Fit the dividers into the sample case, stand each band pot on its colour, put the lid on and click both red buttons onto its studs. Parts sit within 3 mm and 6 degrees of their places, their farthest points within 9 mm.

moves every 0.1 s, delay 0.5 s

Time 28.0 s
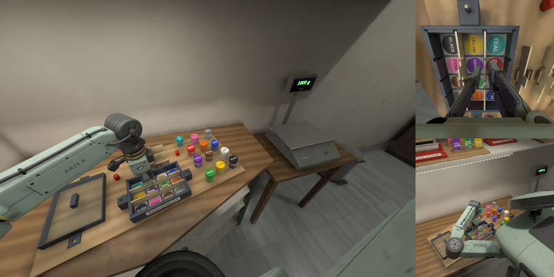C540 R445616330500600500453500588016e406561250

R495478522
R493487535
R492496542
R492505539e505501533
R494511531501500500500e504503524
R496513518
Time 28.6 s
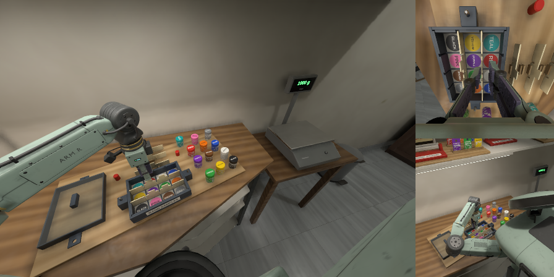C540 R444606335500600500453500588016e407556254

R498512509
R499507503
hold
hold
hold
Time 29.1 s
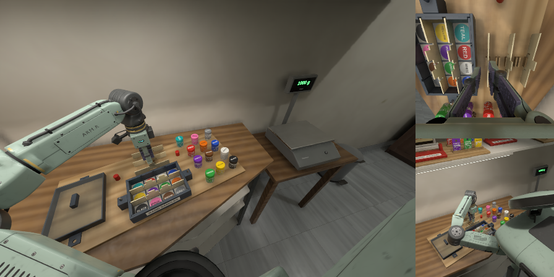C540 R441609353500600499453501588016e409557269

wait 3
R500509499500499500500
R499517499
R499518500
R500513500
hold
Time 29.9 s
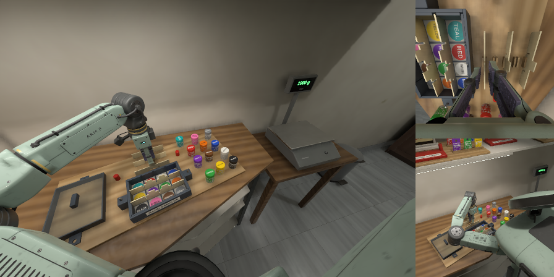C540 R441610354500600500453500588016e409558269

R500502500
hold
R500500500500500500484
hold
hold
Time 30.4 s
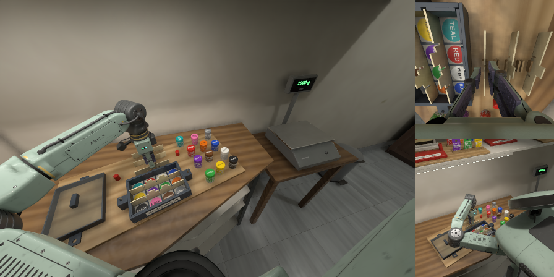C540 R441617353500600500452500588016e408562269

hold
hold
hold
hold
hold
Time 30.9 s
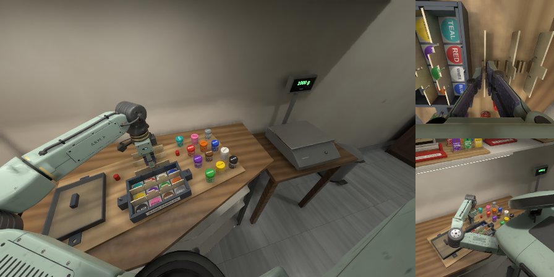C540 R441617354500600500452500588003e408563269

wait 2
R500492500
R500484500e502489499
R500476500e503485499
R500472500e504486501
R500475500e503490501
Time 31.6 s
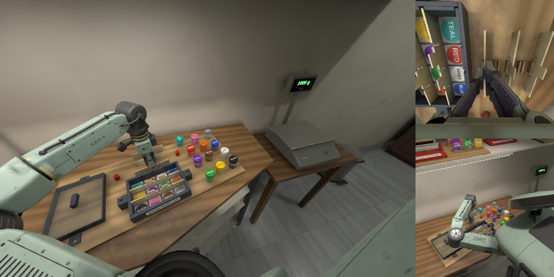C540 R441617354500600500452500588002e408562269

R501481500500501500500e503491501
R502487498500508500500e502493500
R503490495500515500500
R503492492500517500500
R504495491499518500500
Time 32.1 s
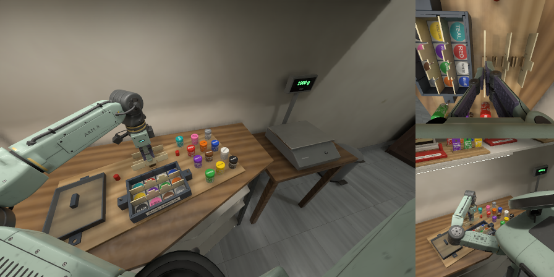C540 R441604353500600500452500588002e410556269

R505497490499518500500
R506498490500518500500
R506498490500518500500e498502493
R505499489500518500500e498502493
R505499489500518500500e498502493
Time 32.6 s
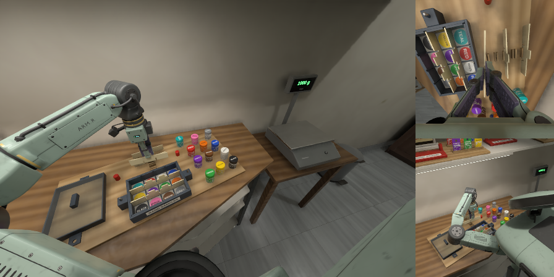C540 R442600350500600500475500597002e410556268

R506499489499518500500e499496492
R506500490499518500500e501490491
R506500490500518499500e500494490
R505500489500517499500
R505500489500517500500
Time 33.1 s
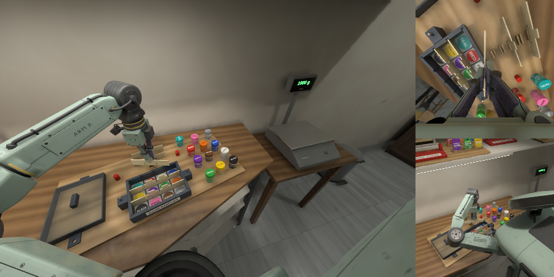C540 R445599345500600501510499600002e408557264

R505500490500518500500
R506500490499518500500e498504495
R506501489499518500500e500496492
R506501489500518500500e502490490
R505502489500518500500e500495489
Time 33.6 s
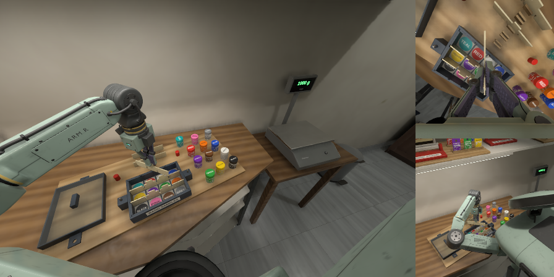C540 R448599339500600500542500591002e408557260

R505502490500518500500e498503493
R505503490500517499500e498508496
R505504491500516499500e498509496
R504506492500514500500e499504496
R503506495499510500500e499499495
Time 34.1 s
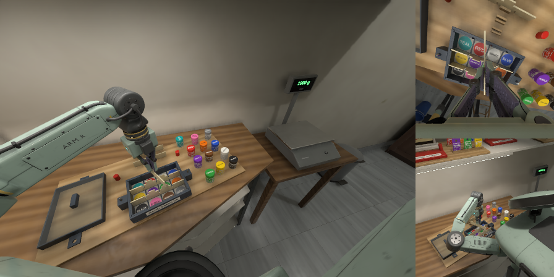C540 R451600333499600500571500571002e408555256

R502504497e500498497
R501502499500501500500
R500500500
hold
hold
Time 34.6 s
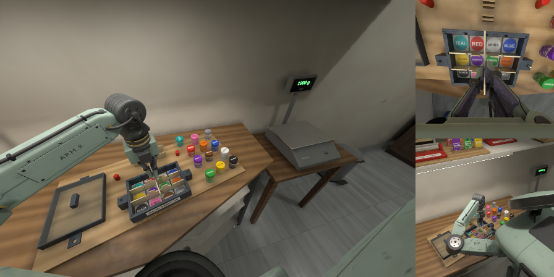C540 R454602328500600500587500549002e407558253

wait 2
R499506500
R499511500
R500514500
R500515500
R500515500e499505499
R500517500e498505497
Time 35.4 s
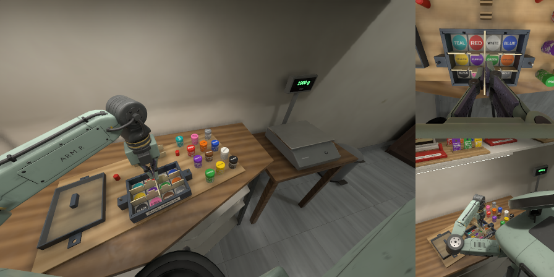C540 R454603328500600500588500548002e407558253

R500517500
R500515500
R500507500
R500502500
hold
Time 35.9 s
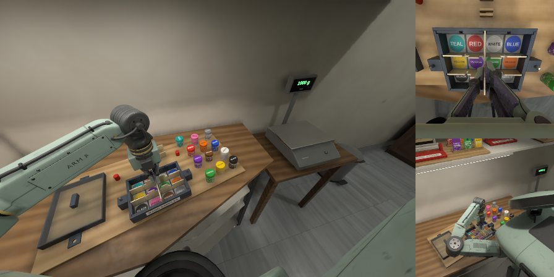C540 R454610328500600500588500548002e406562252

hold
R500502500500500500510
hold
hold
hold
hold
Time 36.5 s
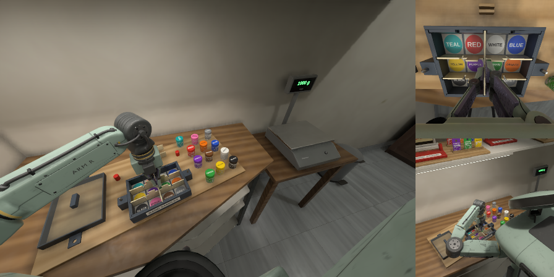C540 R454614328500600500588500548002e405563253

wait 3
R500492500
R499484501500499500500
R498483504500493500500
R496485507500486500500e503486502
R494489511500482500500e504485505
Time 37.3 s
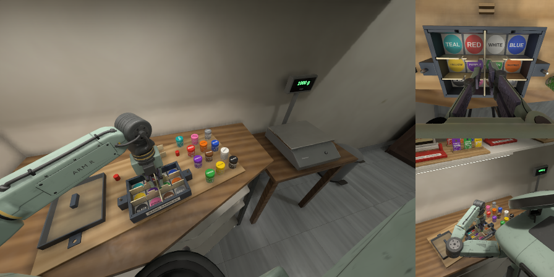C540 R454614328500600500588500548016e405564252

R493493514500482500500e504489509
R492495516500482500500e503491509
R492497516500483500500e503492509
R491498516500482501500
R491499517501482501500
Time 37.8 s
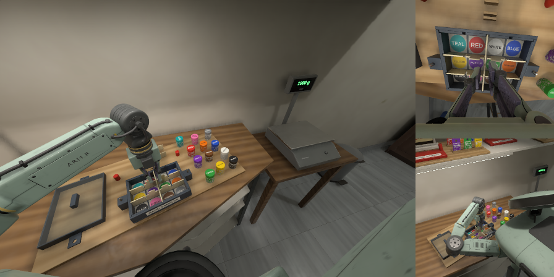C540 R452607330500600500580500560016e407558254

R491499517501482500500
R492499516500483500500
R492500516500483500500e504493510
R491500516500482500500e504492509
R491500516501482500500
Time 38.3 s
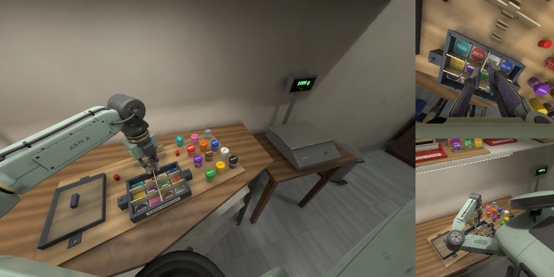C540 R448605339500600500555500583016e408554259

R491500516501482501500
R492500516500483501500
R492500516500483500500
R492501516500482500500e505495511
R491502516501482500500e505495511
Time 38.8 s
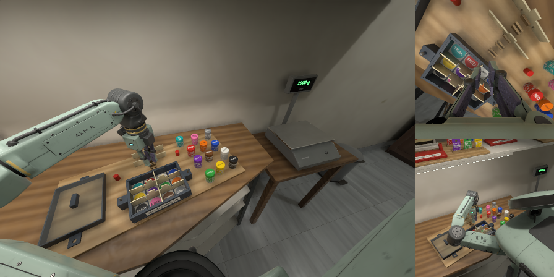C540 R443605348500600500524500597016e410551265

R491502516501482500500e504497511
R492503516500482500500e504499512
R492506516500482501500e504500513
R493508514501483501500e503501511
R495510510501486500500e502502508
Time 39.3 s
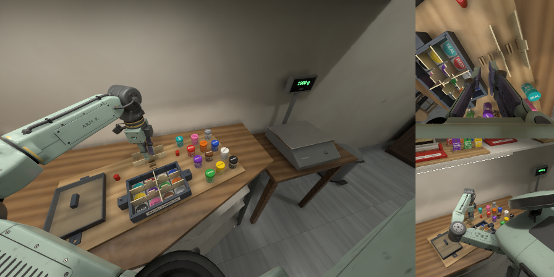C540 R439605357500600500491500600016e413549271

R496510507500490500500
R498507503500495500500
hold
hold
hold
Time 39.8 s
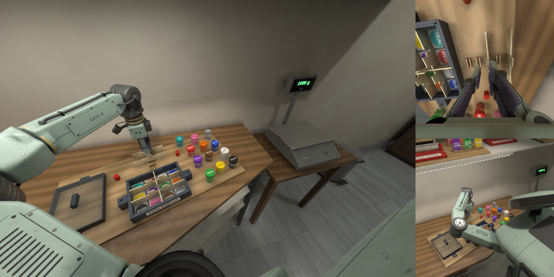C540 R434608365500600500459500591016e414550277

hold
hold
hold
R500509500
R501517500
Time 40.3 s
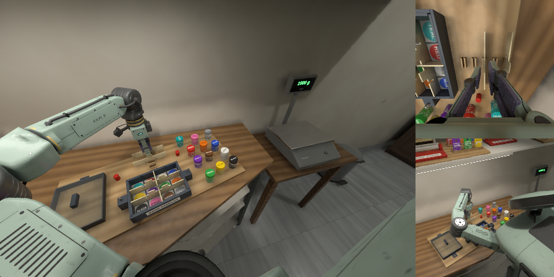C540 R434610366500600500453500588016e414551278

R501517501
R500513500
hold
R500501500
hold
R500500500500499500484
hold
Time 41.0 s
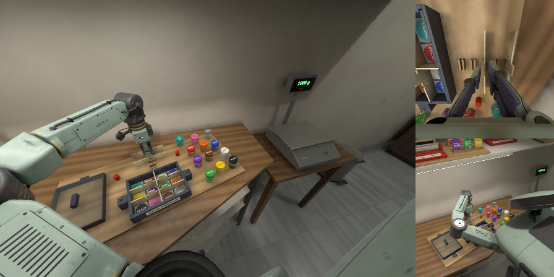C540 R434616367500600500453500588016e413554278

R500500500500500500500
hold
hold
hold
hold
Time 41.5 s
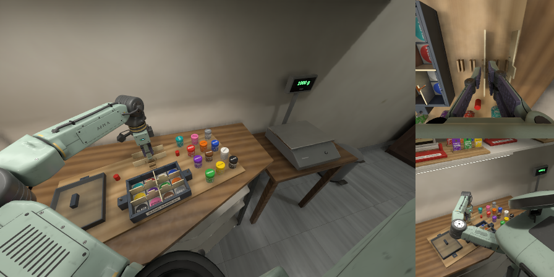C540 R434617366500600500452500588009e413554278

hold
hold
hold
R500487500e503491500
R500473500e505485499
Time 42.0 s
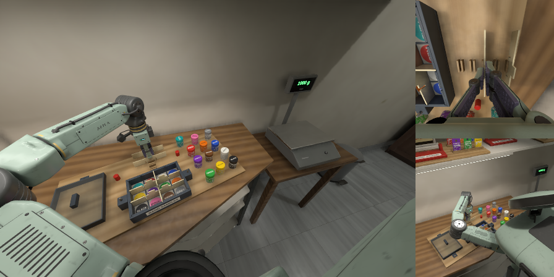C540 R434617366500600500452500588002e413554278

R500466500e505485499
R500468499500499500500e504488499
R501475495500493500500e501494497
R502484490499486500500e497501493
R503492486499482500500
R503495483500481500500
R504497482500482500500
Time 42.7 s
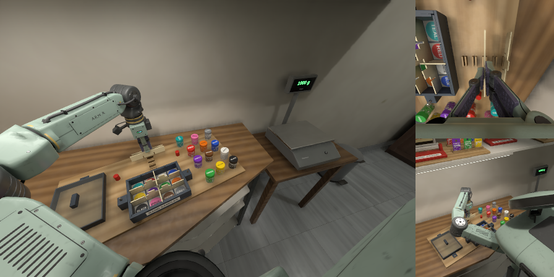C540 R434604366500600500452500588002e415548278

R504498482500482499500e496500485
R504499482500482499500e494507486
R503499482500482500500e495505486
R503499482499482500500e498497485
R504500482499482500500e499493484
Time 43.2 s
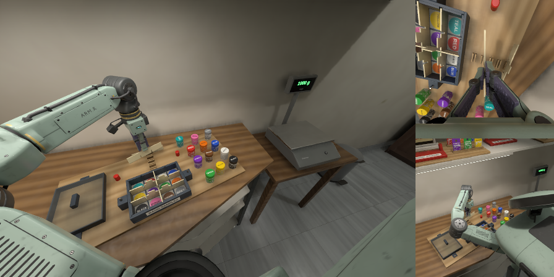C540 R435599359500600500427499569002e414547271

R504500482500483500500
R504500482500483500500e497502484
R504500482499482499500e495509486
R504500483499482499500e496506486
R504500482500482500500e499498483
